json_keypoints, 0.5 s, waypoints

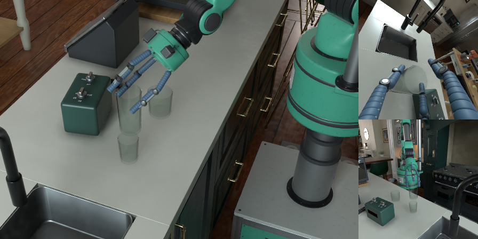R 524 684 235, 48 67 -56, 33 45 83, 77. Camera 27 1616 1024, 26 -73 -63, -93 -36 3
{"arm": {"points": [466.4, 603.3, 302.5, 508.0, 662.0, 195.0, 540.1, 705.9, 274.7]}}

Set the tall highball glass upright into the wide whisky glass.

{"arm": {"points": [465.1, 487.2, 302.4, 514.3, 542.9, 198.6, 547.3, 579.6, 270.6]}}
